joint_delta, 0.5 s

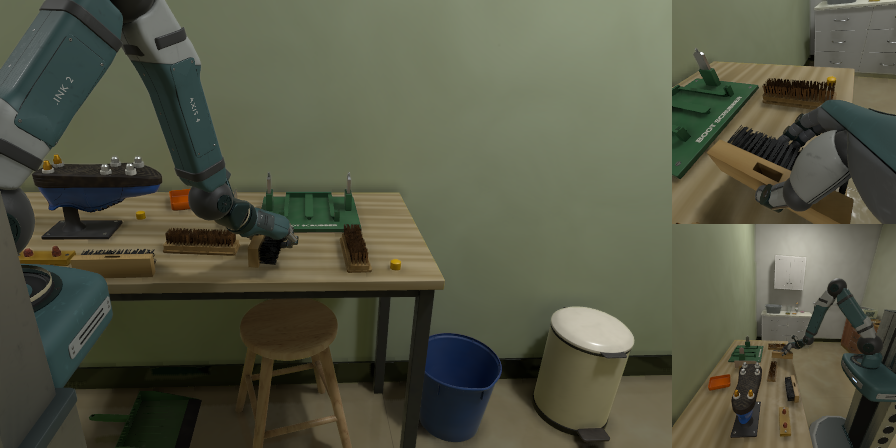R joints 37 34 133 -35 66, 496 -280 65, 69 17 -70, 9 -98 -15, 53, tips 15 14 124, 21 81 125, 4 81 125. Torso joints 588. Base. Camera -459 -412 522, 91 -2 -40, -1 -100 2

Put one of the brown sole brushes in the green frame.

R486541539417499485t501516498i500489499m500492499 B500500500
